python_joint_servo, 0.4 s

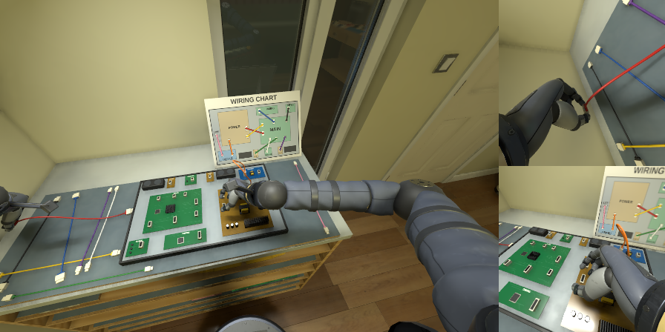R joints 62 34 -89 113 25 -49 103, 489 39 99, -5 58 -81, 100 9 1, 20, tips 15 22 124, 16 72 125, 7 43 74, -10 40 66, -22 39 59. L joints 36 81 -50 90 36 -63 26, 473 653 115, -25 54 -80, -95 -28 11, 7, tips 15 -32 124, 15 -64 126, 7 -44 64, -10 -40 58, -21 -40 52. Torso joints 793. Base. Camera 130 -8 626, 70 -8 -71, -11 -99 0
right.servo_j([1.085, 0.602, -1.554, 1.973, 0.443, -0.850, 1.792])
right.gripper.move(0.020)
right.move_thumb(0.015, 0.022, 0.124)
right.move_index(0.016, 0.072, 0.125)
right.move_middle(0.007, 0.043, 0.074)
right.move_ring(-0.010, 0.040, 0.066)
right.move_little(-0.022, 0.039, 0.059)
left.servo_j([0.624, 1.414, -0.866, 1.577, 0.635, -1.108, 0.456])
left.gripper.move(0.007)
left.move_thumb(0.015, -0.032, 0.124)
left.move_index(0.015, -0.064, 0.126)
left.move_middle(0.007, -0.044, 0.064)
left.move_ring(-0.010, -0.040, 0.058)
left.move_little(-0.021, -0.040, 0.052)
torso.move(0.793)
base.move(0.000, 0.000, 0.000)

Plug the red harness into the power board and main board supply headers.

right.servo_j([1.088, 0.602, -1.553, 1.975, 0.446, -0.852, 1.792])
right.move_middle(0.007, 0.043, 0.073)
left.servo_j([0.849, 1.402, -0.769, 1.602, 0.968, -1.386, 0.255])
left.gripper.move(0.000)
left.move_thumb(0.016, -0.049, 0.119)
left.move_index(0.018, -0.046, 0.120)
left.move_ring(-0.010, -0.042, 0.057)
left.move_little(-0.021, -0.041, 0.052)
torso.move(0.791)
